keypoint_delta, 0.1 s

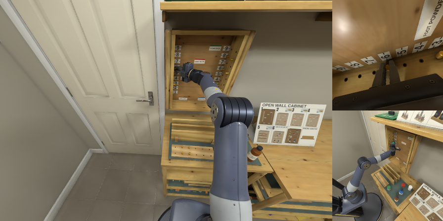R 71 273 757, -65 0 76, 1 100 1, 10. Base. Camera 1563, 0 65 76, 100 0 0

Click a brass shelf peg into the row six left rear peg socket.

R498500499500480501501520501 B500500500
